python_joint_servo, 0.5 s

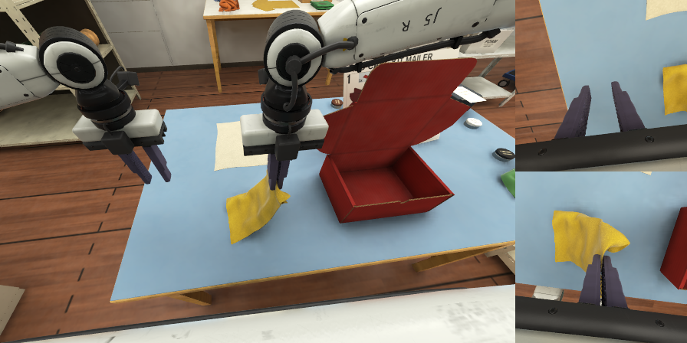R joints 120 24 -112 112 -67 72 -103, 377 -70 150, 0 0 -100, 3 -100 0, 3. L joints 94 48 -89 108 94 -93 63, 438 207 128, 0 0 -100, 4 -100 0, 35. Torso joints 326. Base. Head -6 52. Camera 145 -7 488, 62 -6 -78, -10 -100 0
right.servo_j([2.103, 0.416, -1.959, 1.960, -1.166, 1.265, -1.790])
right.gripper.move(0.003)
left.servo_j([1.644, 0.833, -1.547, 1.887, 1.639, -1.630, 1.094])
left.gripper.move(0.035)
torso.move(0.326)
base.move(0.000, 0.000, 0.000)
head.move(-0.099, 0.902)

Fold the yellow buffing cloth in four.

right.servo_j([2.159, 0.286, -1.845, 1.813, -1.038, 1.370, -1.783])
right.gripper.move(0.002)
left.servo_j([1.645, 0.834, -1.546, 1.888, 1.641, -1.631, 1.094])
torso.move(0.325)
